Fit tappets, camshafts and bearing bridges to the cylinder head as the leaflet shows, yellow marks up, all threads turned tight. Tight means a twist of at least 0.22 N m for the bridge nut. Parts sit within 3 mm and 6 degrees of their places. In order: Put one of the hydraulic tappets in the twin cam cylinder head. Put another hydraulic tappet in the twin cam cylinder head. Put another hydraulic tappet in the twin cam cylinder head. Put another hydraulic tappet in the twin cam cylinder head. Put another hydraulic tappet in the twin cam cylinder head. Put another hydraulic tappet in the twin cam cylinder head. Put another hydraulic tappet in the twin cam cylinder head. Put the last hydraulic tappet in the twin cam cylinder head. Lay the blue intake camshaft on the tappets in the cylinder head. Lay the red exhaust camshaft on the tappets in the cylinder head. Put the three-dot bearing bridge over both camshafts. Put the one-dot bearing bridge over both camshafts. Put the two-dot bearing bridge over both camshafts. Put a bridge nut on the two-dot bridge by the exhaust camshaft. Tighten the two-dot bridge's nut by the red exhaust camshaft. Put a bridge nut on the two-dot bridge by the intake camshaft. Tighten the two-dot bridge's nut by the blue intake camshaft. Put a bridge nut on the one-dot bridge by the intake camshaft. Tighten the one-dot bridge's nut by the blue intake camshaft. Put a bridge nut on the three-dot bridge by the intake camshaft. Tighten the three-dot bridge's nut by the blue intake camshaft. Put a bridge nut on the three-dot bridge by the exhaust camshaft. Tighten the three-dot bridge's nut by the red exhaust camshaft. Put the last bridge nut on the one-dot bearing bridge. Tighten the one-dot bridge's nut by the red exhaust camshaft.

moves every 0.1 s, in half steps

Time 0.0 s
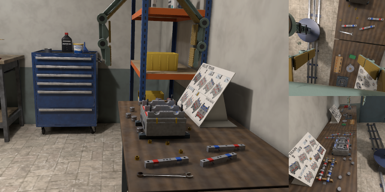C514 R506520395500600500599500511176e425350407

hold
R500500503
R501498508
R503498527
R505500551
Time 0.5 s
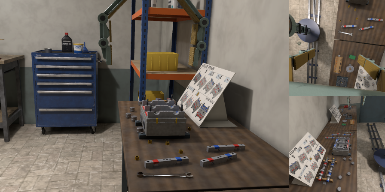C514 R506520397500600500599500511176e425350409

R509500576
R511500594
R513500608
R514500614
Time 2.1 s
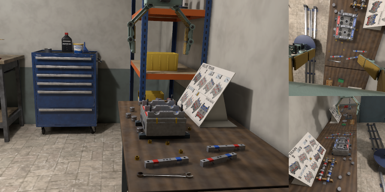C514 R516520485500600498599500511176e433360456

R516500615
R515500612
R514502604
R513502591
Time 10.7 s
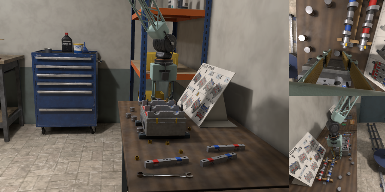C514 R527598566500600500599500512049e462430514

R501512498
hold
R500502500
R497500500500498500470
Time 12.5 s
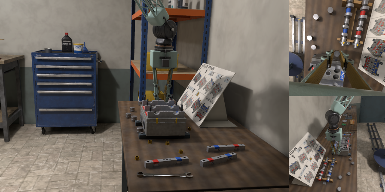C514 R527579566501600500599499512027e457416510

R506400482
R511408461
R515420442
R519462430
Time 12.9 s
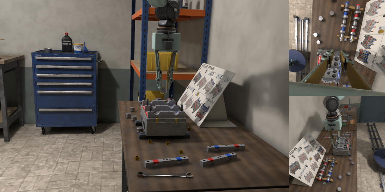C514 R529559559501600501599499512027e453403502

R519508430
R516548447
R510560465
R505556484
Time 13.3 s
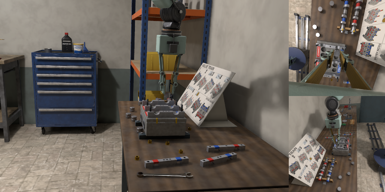C514 R532565547499600501599501512027e458404497

R502542494
R500520500
R500510500
hold
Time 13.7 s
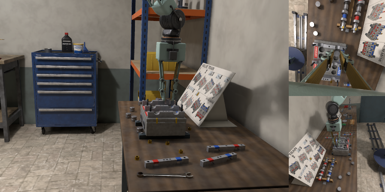C514 R532571546500600500599500512027e460408498

hold
R500500500
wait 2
R500506500
R501512498
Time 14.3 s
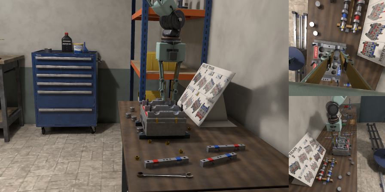C514 R532572546500600500599500512027e460408498

R501520498
R500522500
R502522501
R500520500
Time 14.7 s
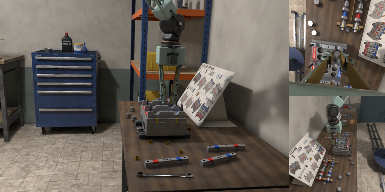C514 R533576546500600500599500512027e462411499

R500516500
R500510500
R500504500
hold
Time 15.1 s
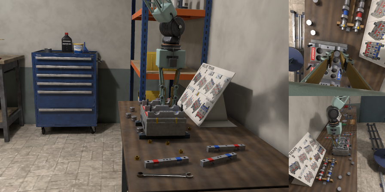C514 R533579546500600500599500512027e462412499

hold
R500500500500498500510
hold
R500500500500500500500
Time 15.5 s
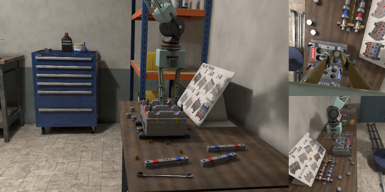C514 R533579546500600500599500513037e462412499

hold
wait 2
R500492500
R500480500
R500456500
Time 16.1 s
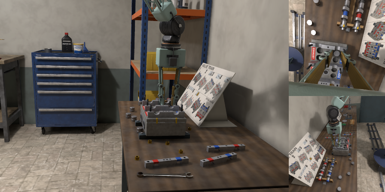C514 R533578546500600500599500513037e462411499

R497438500
R490432503
R481438509500500500511
R462460515
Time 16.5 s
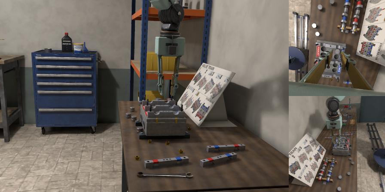C514 R531564547501600500599499513037e457402496

R442478522499500502500
R422494530
R410500536
R404508537
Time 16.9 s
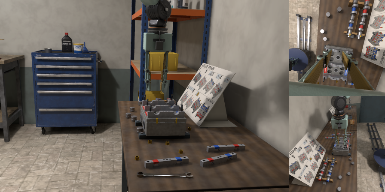C514 R515561553501600500599499513048e448395500

R407522536
R417548533
R431566527
R450580518
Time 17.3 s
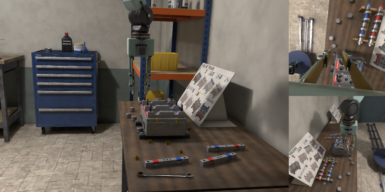C514 R498570560501600500599499513048e441395509

R466582513
R483574507
R493562503
R498544499
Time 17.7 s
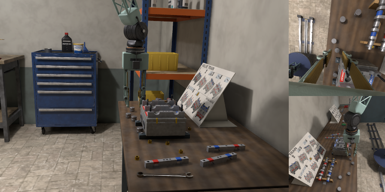C514 R493585561500600499599500513048e444405515

R500530500
R500514500
R500506500
hold
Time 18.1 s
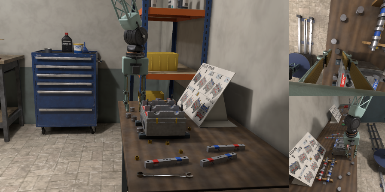C514 R493590561500600500599500513048e445408516

R500502500
hold
R500500500
hold
hold
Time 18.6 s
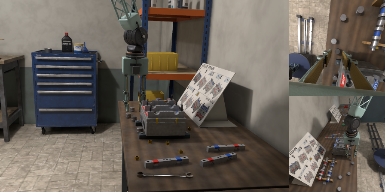C514 R493590561500600500599500513048e445408516

R500506500
R502514501
R502522501
R502526501
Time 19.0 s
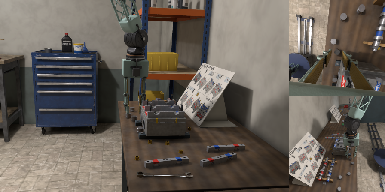C514 R493594561500600500599500513048e446410517

R502526501
R500526500
R500520500
R500512500
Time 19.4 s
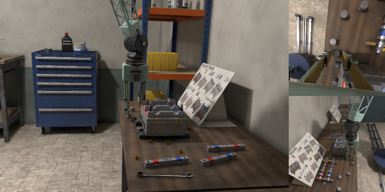C514 R493598562500600500599500513048e448414518

hold
hold
R500500500500500500470
hold
hold
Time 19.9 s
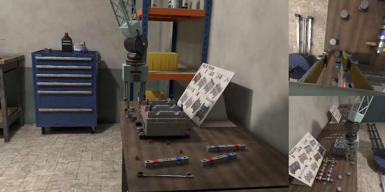C514 R493599562500600500599500513046e448414519

hold
hold
hold
hold
hold
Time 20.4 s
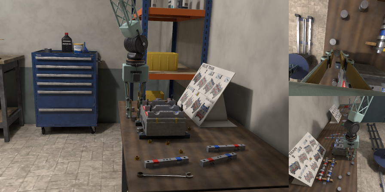C514 R493599562500600500599500513027e448414519

R500492500
R500478500
R498450499
R498424499
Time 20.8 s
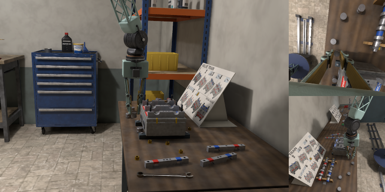C514 R493592561501600500599499513027e446410517

R500406500
R503398500
R507398493
R513400482
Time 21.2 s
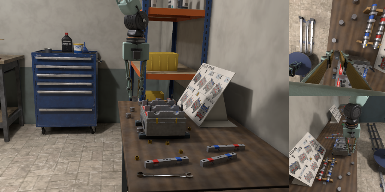C514 R494570560501600500599499513027e440396510

R529408464
R541418446
R555442431
R561470423
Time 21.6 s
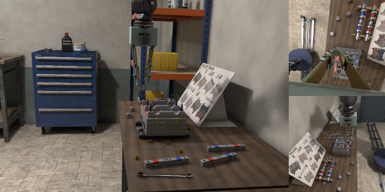C514 R503555548500600501599500513027e439385498

R557512425
R551542433
R538564451
R525570469
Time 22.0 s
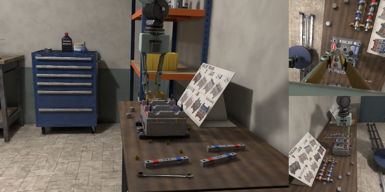C514 R513564536499600501599501513027e449390492

R512558487
R504544495
R500524500
hold
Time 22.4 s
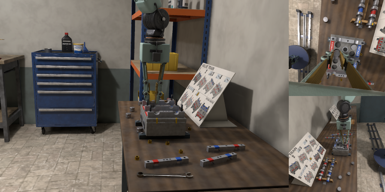C514 R514573535500600500599500513027e453395494

R500502500
hold
hold
hold
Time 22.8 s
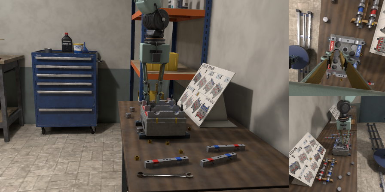C514 R514573535500600500599500513027e453396494

R500504500
R498510499
R498516499
R500518500
